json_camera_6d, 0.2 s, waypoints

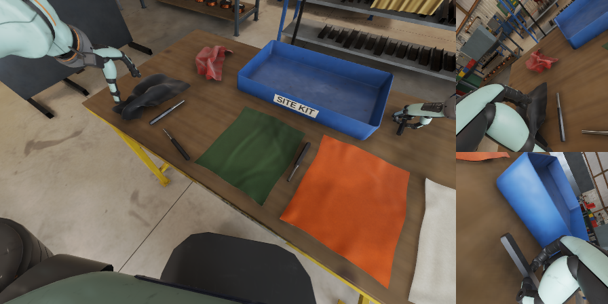R 588 -95 593, 18 38 91, -74 -55 38, 4, tips 14 26 90, 15 48 92, 5 38 53. L -247 -163 428, 3 53 85, -17 84 -52, 81, tips 13 10 103, 18 -89 104, 3 -90 105. Base. Head 10 50. Camera 480, -2 -53 -85
{"right": {"position": [0.588, -0.095, 0.593], "rotation": [-0.646, 0.742, -0.181, -0.743, -0.554, 0.376], "gripper": 0.004, "thumb": [0.014, 0.026, 0.090], "index": [0.015, 0.048, 0.092], "middle": [0.005, 0.038, 0.053]}, "left": {"position": [-0.247, -0.163, 0.428], "rotation": [0.985, 0.131, -0.112, -0.170, 0.838, -0.519], "gripper": 0.081, "thumb": [0.013, 0.010, 0.103], "index": [0.018, -0.089, 0.104], "middle": [0.003, -0.090, 0.105]}, "base": [0.000, 0.000, 0.000], "head": [0.173, 0.873]}

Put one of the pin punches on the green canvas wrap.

{"right": {"position": [0.587, -0.099, 0.585], "rotation": [-0.646, 0.742, -0.181, -0.742, -0.555, 0.375], "gripper": 0.000, "thumb": [0.015, 0.030, 0.088], "index": [0.016, 0.045, 0.091], "middle": [0.005, 0.038, 0.055]}, "left": {"position": [-0.247, -0.163, 0.429], "rotation": [0.985, 0.131, -0.112, -0.170, 0.838, -0.519], "gripper": 0.081, "thumb": [0.013, 0.010, 0.103], "index": [0.018, -0.089, 0.104], "middle": [0.003, -0.090, 0.105]}, "base": [0.000, 0.000, 0.000], "head": [0.174, 0.872]}
